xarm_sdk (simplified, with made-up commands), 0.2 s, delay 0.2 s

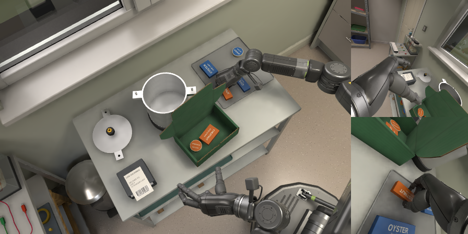R 678 -245 20, 17 -11 -98, 52 85 0, 18, tips 15 24 125, 15 71 126, 6 44 74, -10 40 66, -21 39 60. L 485 220 412, 74 -38 -56, -48 -88 -3, 96, tips 15 12 123, 24 -105 124, 6 -106 125, -10 -40 67, -21 -39 59. Base. Camera 366 349 1294, 30 -26 -92, -81 -58 -10
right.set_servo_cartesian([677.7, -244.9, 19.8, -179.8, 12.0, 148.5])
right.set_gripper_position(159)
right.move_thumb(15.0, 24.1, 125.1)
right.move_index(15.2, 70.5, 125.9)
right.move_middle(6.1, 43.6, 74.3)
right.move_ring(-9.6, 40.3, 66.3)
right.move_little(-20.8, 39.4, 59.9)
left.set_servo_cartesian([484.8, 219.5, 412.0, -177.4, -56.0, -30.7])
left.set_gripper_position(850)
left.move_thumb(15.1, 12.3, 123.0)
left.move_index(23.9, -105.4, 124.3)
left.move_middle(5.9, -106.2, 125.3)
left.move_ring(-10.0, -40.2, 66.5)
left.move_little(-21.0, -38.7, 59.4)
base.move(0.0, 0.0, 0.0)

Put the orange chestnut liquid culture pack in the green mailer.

right.set_servo_cartesian([677.8, -245.4, 24.0, -179.7, 12.0, 148.5])
right.set_gripper_position(18)
right.move_thumb(16.0, 33.2, 122.7)
right.move_index(16.2, 62.5, 123.9)
right.move_middle(6.2, 43.7, 69.7)
right.move_ring(-9.6, 40.3, 61.7)
right.move_little(-20.9, 39.4, 56.5)
left.set_servo_cartesian([484.9, 219.6, 412.0, -177.3, -56.0, -30.7])
left.move_thumb(15.0, 12.0, 123.1)
left.move_index(23.6, -105.6, 124.3)
left.move_middle(5.5, -106.2, 125.3)
left.move_ring(-10.1, -40.5, 66.1)
left.move_little(-20.7, -38.7, 59.4)
base.move(0.1, 0.2, 0.0)
